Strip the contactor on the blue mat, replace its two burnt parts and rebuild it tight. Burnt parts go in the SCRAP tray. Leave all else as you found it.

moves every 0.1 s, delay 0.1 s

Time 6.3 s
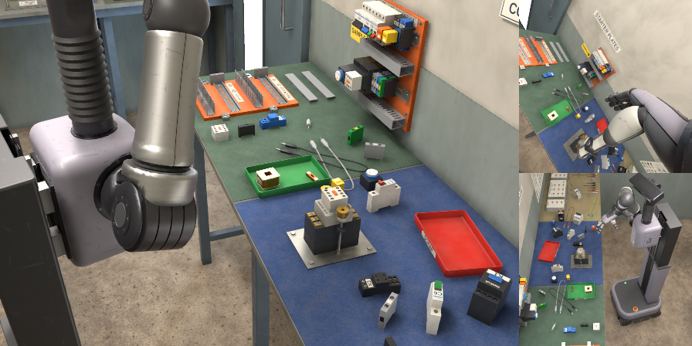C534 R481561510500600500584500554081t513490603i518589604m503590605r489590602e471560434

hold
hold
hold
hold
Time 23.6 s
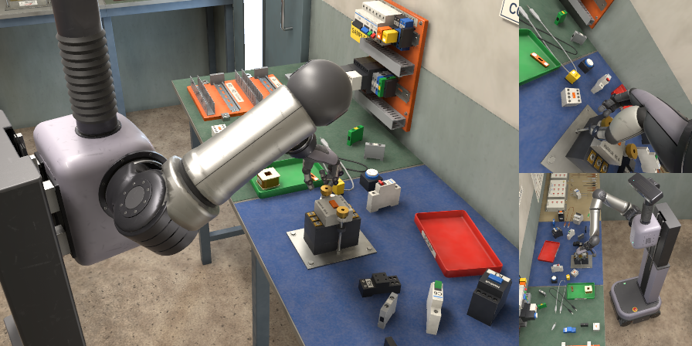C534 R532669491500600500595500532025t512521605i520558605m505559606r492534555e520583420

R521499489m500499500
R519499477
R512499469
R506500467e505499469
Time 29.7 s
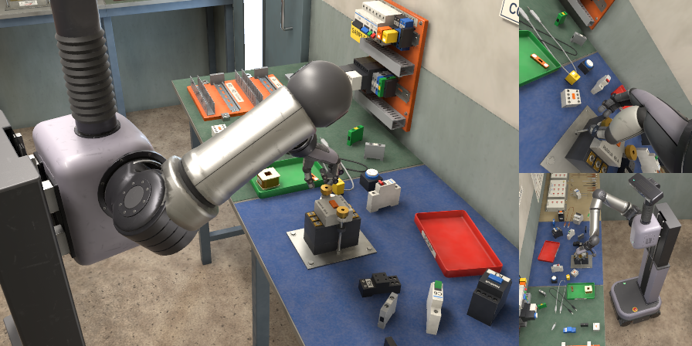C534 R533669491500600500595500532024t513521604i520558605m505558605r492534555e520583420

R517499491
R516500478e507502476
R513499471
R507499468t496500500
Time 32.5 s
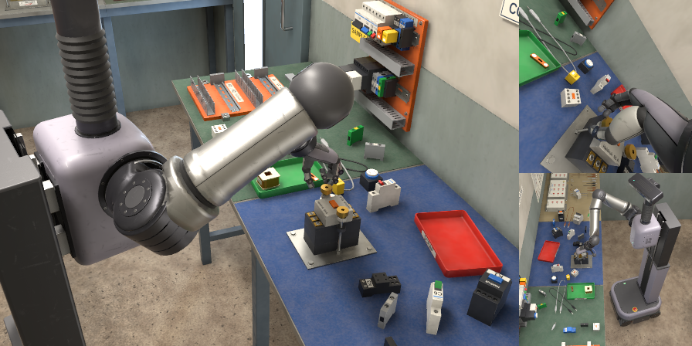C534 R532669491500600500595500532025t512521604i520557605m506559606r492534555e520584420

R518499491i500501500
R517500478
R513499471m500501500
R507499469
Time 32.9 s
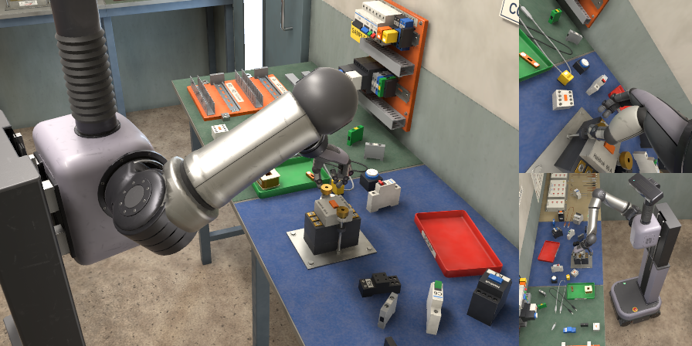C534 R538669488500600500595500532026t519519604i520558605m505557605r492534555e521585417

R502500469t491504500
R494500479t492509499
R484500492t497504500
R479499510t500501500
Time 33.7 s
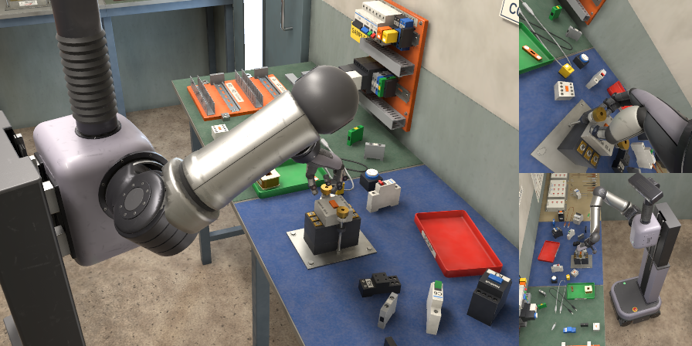C534 R533669485500600500595500531028t513521604i520562606m505562606r492534555e521583415

R505499521m500494499
R515499505i500499500
R518499491i500501500m500499500
R516500478
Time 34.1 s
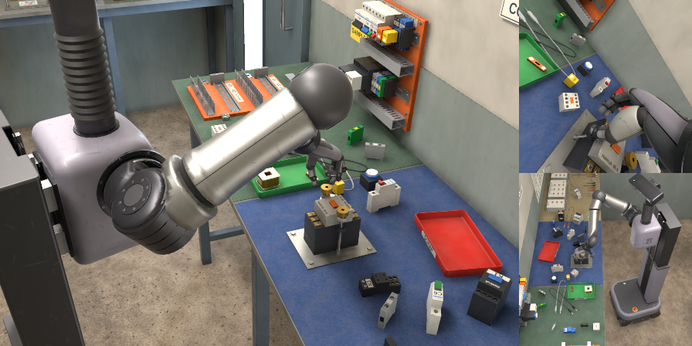C534 R535669492500600500595500532024t513521604i520557605m505558605r492534555e521585420

R512499471
R507499468
R502500469t490504499
R494500480t493508499
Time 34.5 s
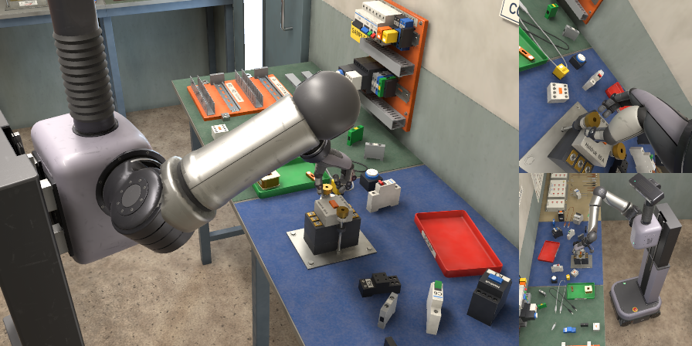C534 R539668482500600500595500532028t515517605i520558605m505558605r492534555e522584412

R484500494t498502500
R479499510t501500500
R480499522
R486499529
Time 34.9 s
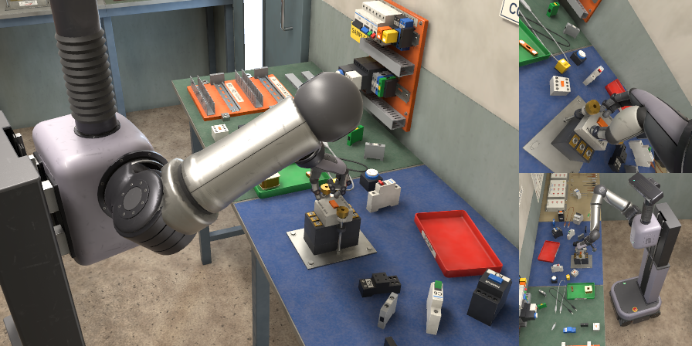C534 R534669480500600500595500531026t512521604i520560605m505558605r492534555e522583409

R489500533i500494499
R496500529i500492499
R505500520i500497500m500494499
R514499505i500500501
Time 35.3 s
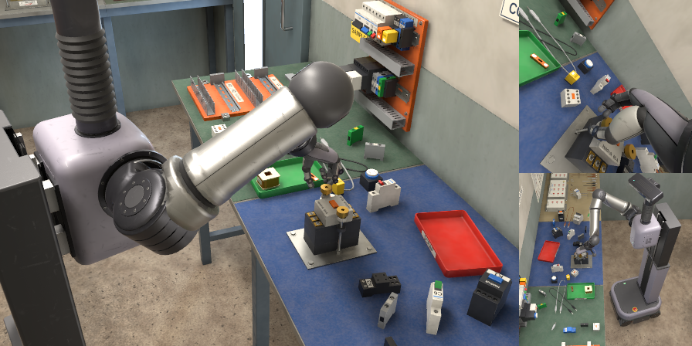C534 R532669491500600500595500532025t513521604i520557605m505559605r492534555e520584419

R518499491i500501500m500499500
R517499479m500501500
R513499471m500501500e506501470
R507499469t497502500
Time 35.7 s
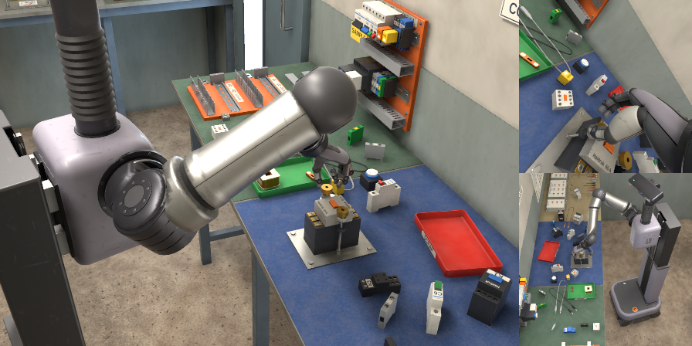C534 R538668488500600500595500532028t518517605i520558605m505558605r492534555e521584417

R502500470t493507499
R493500481t496508499
R483500494t499502500
R479499510
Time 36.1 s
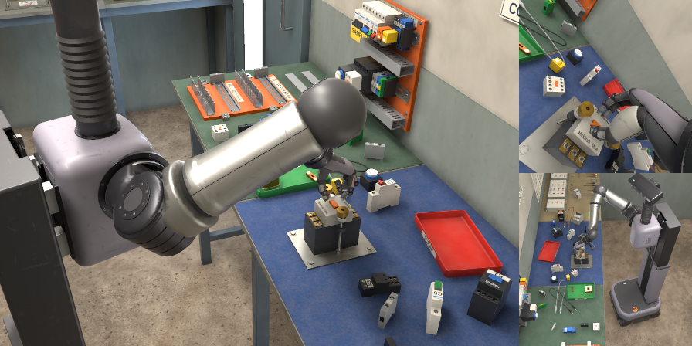C534 R538669478500600500595500532024t512521604i520558605m505558605r492534555e522584408

R481499521t501499500
R494500520
R503501515
R506500507i500492499
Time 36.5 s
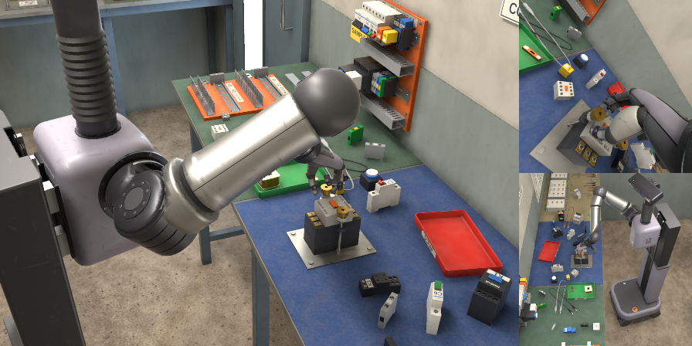C534 R534668484500600500595500531027t512521604i520562606m505559605r492534555e521583413

hold
Ri500499500
R500500501
Ri500501500
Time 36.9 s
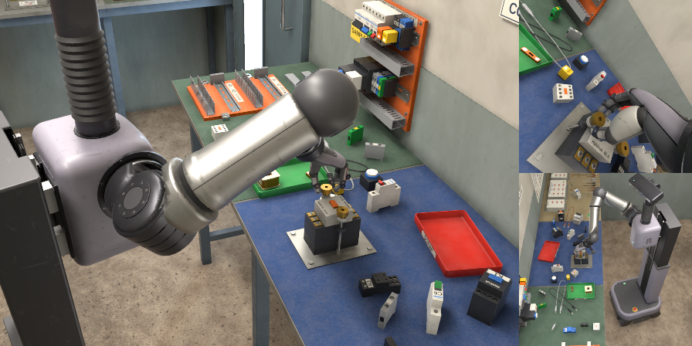C534 R535669485500600500595500532024t512521604i520557605m505558605r492534555e521584414

R498500502
R490499510
R484499518
R491499521
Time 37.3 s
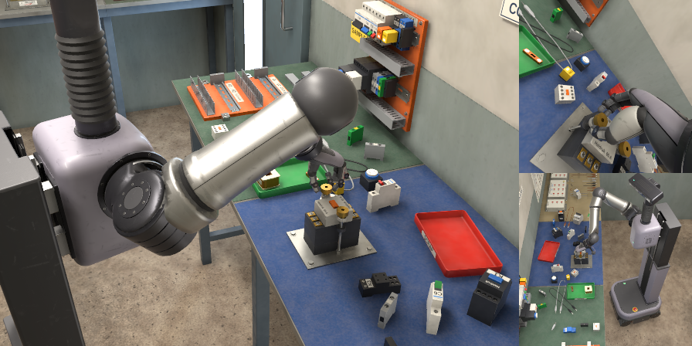C534 R534669487500600500595500532025t512521604i520557605m505559605r492534555e521584415

R502500517
R513499506
R517500493
R516500480
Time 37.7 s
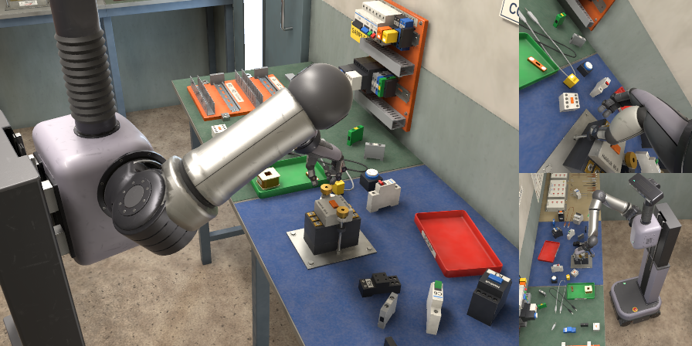C534 R535669492500600500595500532025t512521604i520557605m505558605r492534555e520585420

R513499472
R508499469
R504500469t493506499e504499472
R495500479t495509499e502499481
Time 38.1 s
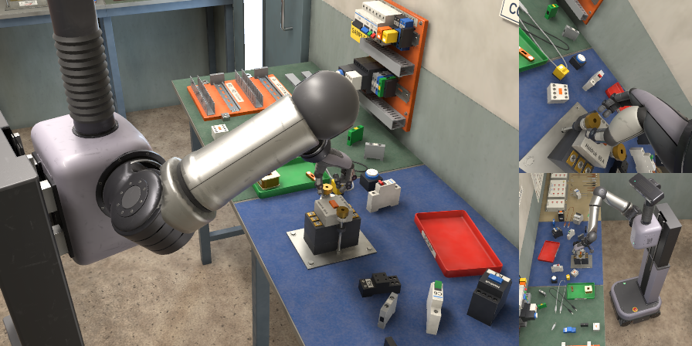C534 R539668483500600500595500532029t514516605i520557605m505558605r492534555e522584412

R485500490t499503500
R479499506
R480499518t501499500
R484499527
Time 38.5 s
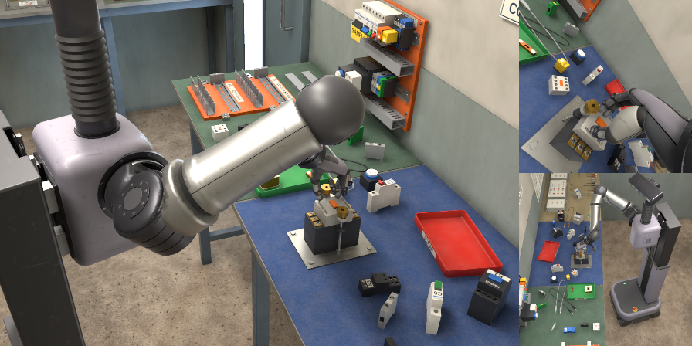C534 R535669480500600500595500532024t512521604i520558605m505558605r492534555e522584408

R487500532
R493500530i499492499
R500500524m500493499
R511499511i500499500m500495499
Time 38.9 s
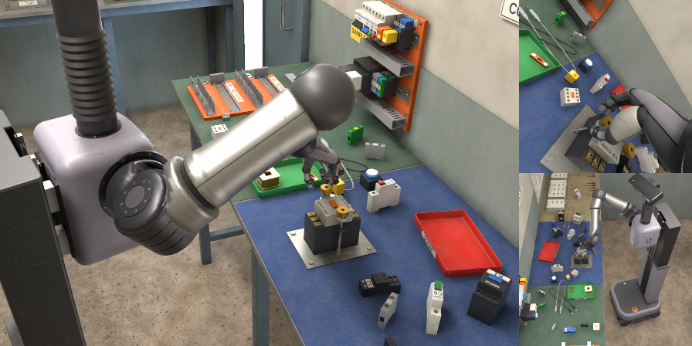C534 R532669490500600500595500532025t512521604i520558605m505560606r492534555e521584418

R518499499m500499499
R519500485i500501500
R515500476m500501500
R509499470
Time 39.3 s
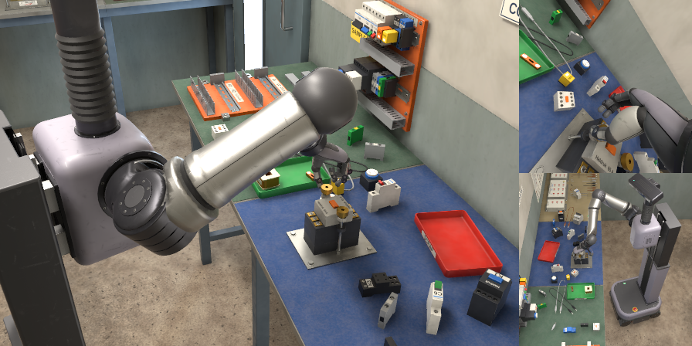C534 R538669489500600500595500532026t515519604i520558605m505558605r492534555e521585418

R505499468t495503500
R499500474t494509499
R489500485
R481500500t500502500
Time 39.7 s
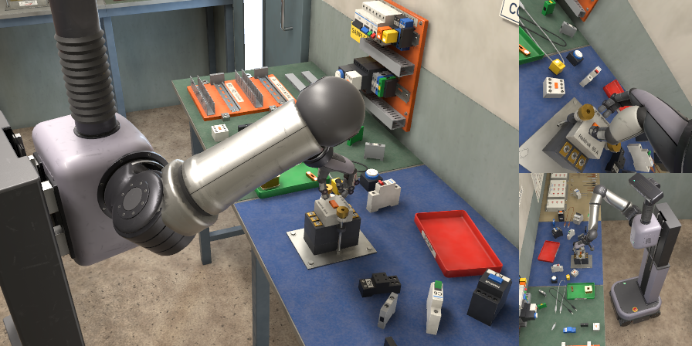C534 R539669479500600500595500532025t512520605i520558605m505558605r492534555e522584408

R480499513t501500500e499500514
R482499524
R487499531
R490500532i500493499
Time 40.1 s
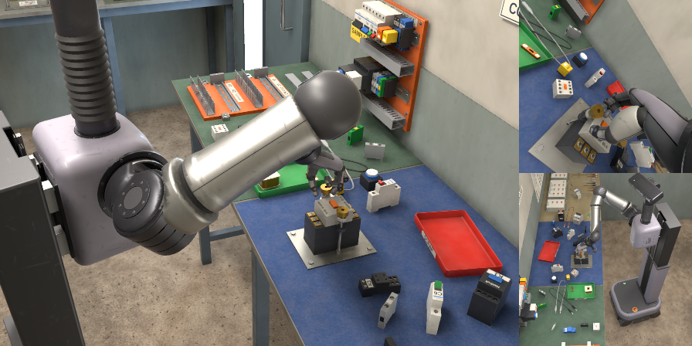C534 R533668483500600500595500531028t513521604i520565606m505559605r492534555e522583412

R495500528i500493500
R506500516i500498500m500494499
R516499504m500498500
R520500490i500501500
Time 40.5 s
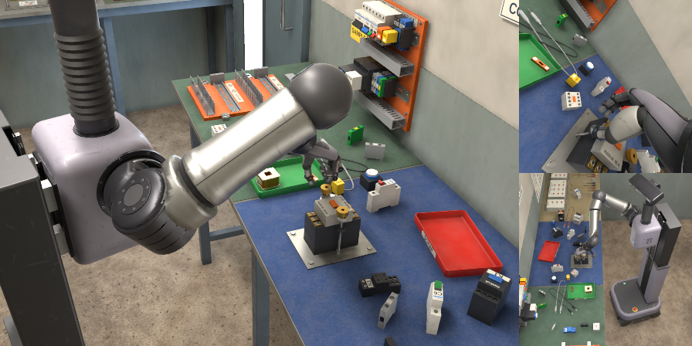C534 R533668492500600500595500532024t513521604i520557605m505558605r492534555e521585420

R516500480m500501500
R503499481
R492499486t497501500
R492500492t494504499
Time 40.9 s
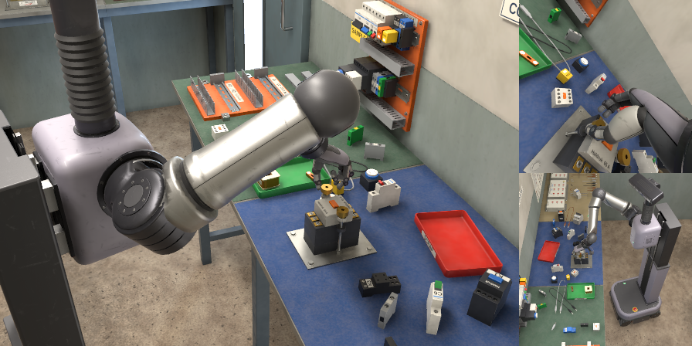C534 R537668487500600500595500532028t517517605i520558605m505558605r492534555e522585415

R495500497t495504499
Rt498502500
Rt500501500
Rt501500500
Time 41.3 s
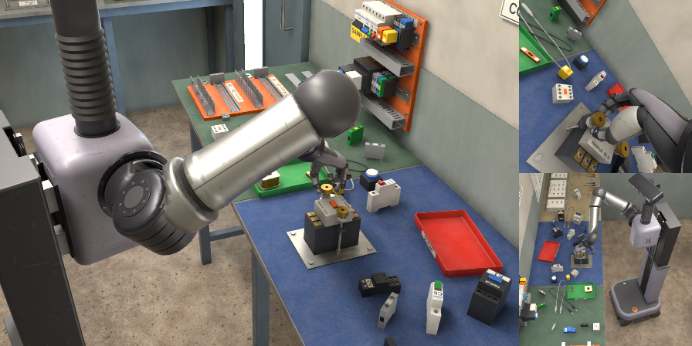C534 R536669485500600500595500532025t511521604i520558605m505558605r492534555e522584414

hold
hold
Rt501500500
R499500501
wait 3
Rt500505500i500495500m500496500
hold
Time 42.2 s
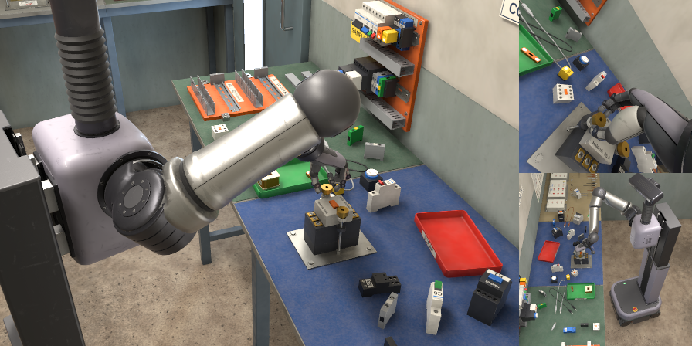C534 R536669486500600500595500532025t513521604i520558605m505558605r492534555e522584414

Rt500499500i500495500m500495500
Rt500499500i500499500m500495500
Rt500506498i499497499m500499499
Rt501513497i499496499m500498499r500500498
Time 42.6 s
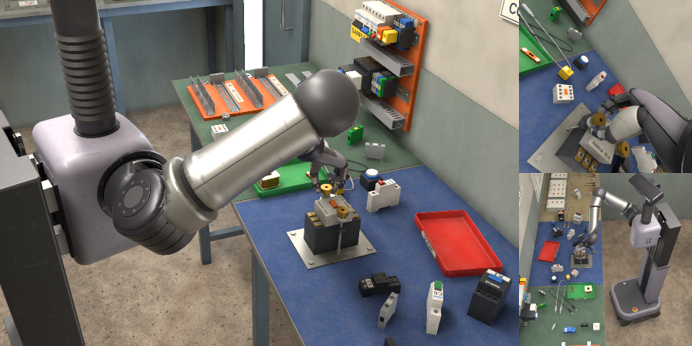C534 R536669486500600500595500532021t512521605i520554606m505554605r492534555e522584414

Rt501513497
Rm500497499r500500497
Ri499495498m500496498
Ri499494498r500500498
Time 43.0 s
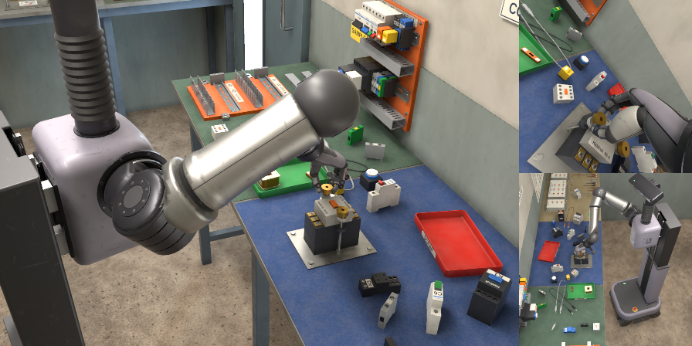C534 R535669485500600500595500532018t513524604i520554606m505555605r492534553e522584414

Rr500500498
Rr500500498
Rt501511497r500500498
Rm500496498r500500498
R499498501t501512497m500495498r500500498
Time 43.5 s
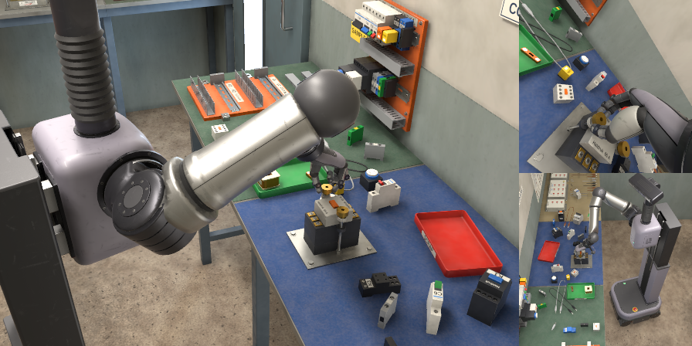C534 R535669486500600500595500532018t513523604i520554605m505554605r492534550e522584414

R499497501r500501498
R499496501i499494498
R499496500t501513496
R499496500
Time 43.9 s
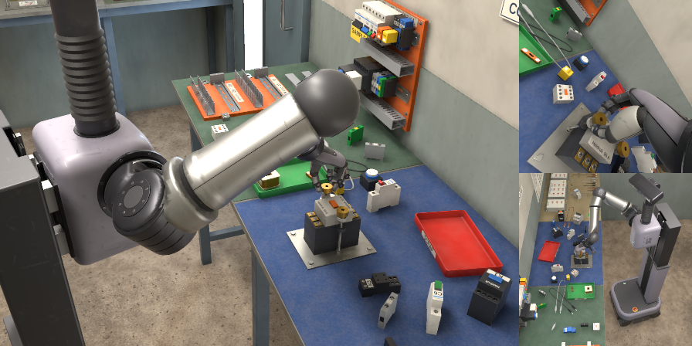C534 R535668486500600500595500532018t513524604i520554605m505554605r492535548e522584414

R499496500i499493498r500501499
R499496500
R499495500
R499494501t501513496m500494498
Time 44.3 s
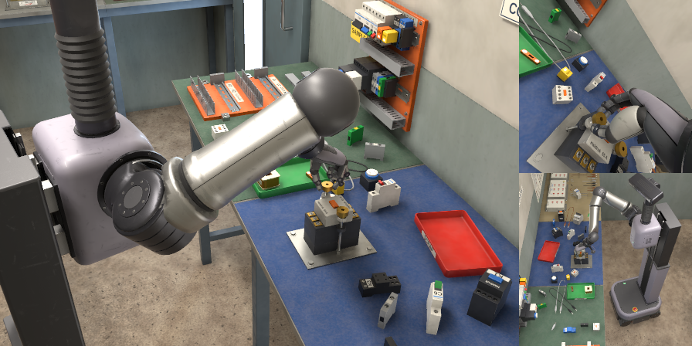C534 R535667486500600500595500532018t513524604i520554605m505554605r492536547e521583414

R499492501
R499493500
R499495500
R499498500
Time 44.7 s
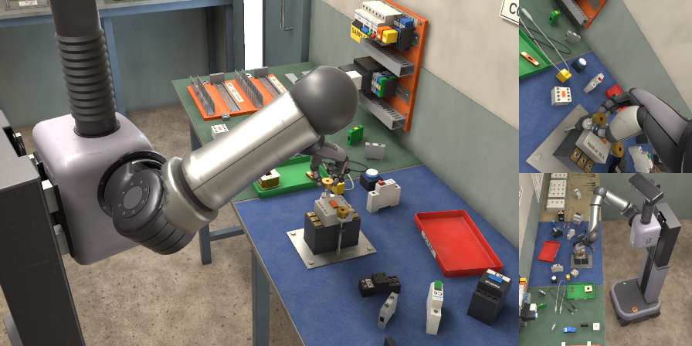C534 R535665486500600500595500532018t513524604i520554605m505555605r492536547e521582413

hold
hold
R492498492500507500500
R483498482500515500500
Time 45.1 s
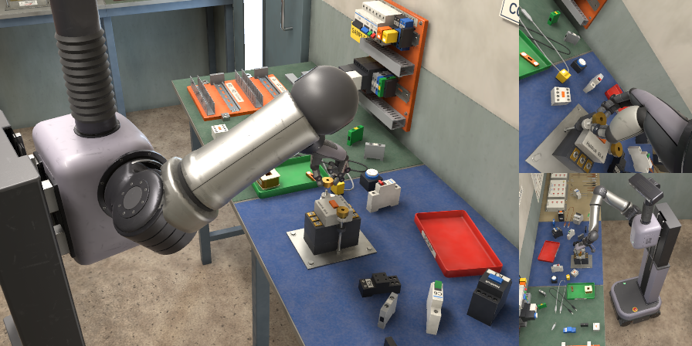C534 R535664485500600500595500531018t513524604i520554605m505555605r492536547e521582413

R472503471499524499500
R465511464499530499500
R464521463499531499500
R468529466499530500500e501509521
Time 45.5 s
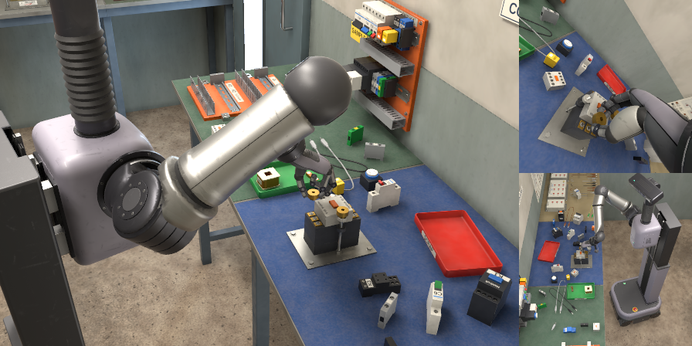C534 R526667475500600500600500502018t513524604i520554605m505555605r492536547e519580414

R472539470499526500500e505518526
R477546475499522500500
R482550481499516500500
R487550487499511500500
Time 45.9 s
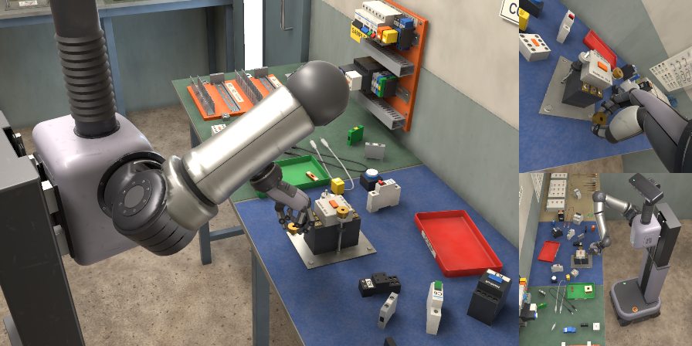C534 R516681464500600499596499471018t513524604i520554605m505555605r492536547e520585423

R492541493
R496528497500503500500
R498515499
hold
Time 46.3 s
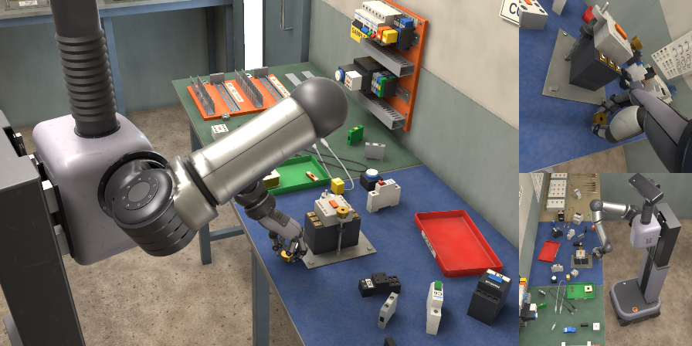C534 R514695462500600498593499464018t513524604i520554605m505555605r492536547e521595432

hold
hold
Rt500507498i500496499m500497499
Rt500501500i500499500m500499500
Rt500499500i500502500m500502500
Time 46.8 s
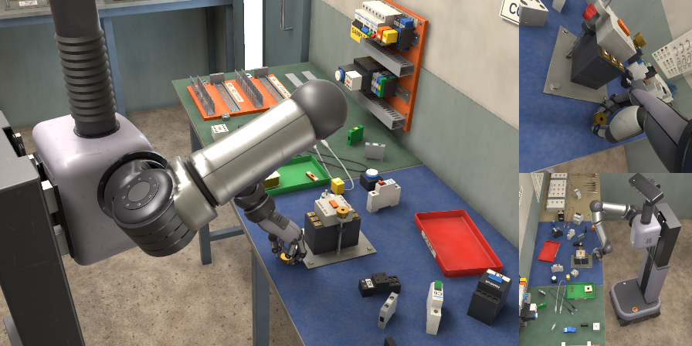C534 R514696462500600498593499463018t512524604i520554605m505555605r492536547e522596433

Rt500498500i500503500m500503500
Rt500497500i500504500m500504500
Rt500496500i500504500m500504500
Rr500499502
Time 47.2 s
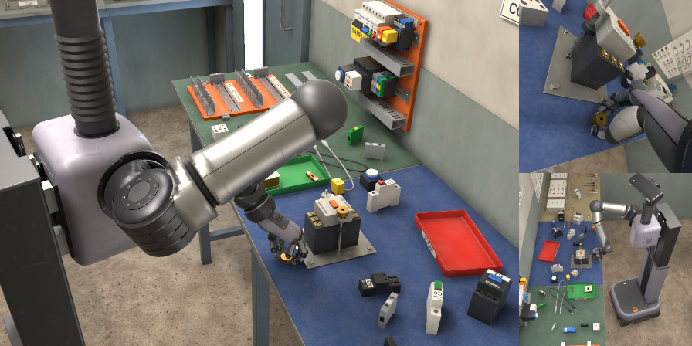C534 R514696462500600498593499463025t512521604i520558605m505558605r492536547e522596433

Ri500502500r500499504
Rm500501500r500499504
Ri500501500r500499505
Rr500499504
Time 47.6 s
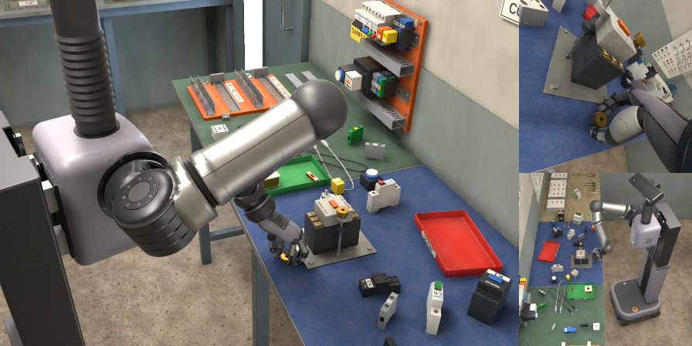C534 R514696462500600498593499463030t512518604i520560605m505561605r492535551e522596433

Rr500499504
hold
hold
R501484501500499500500
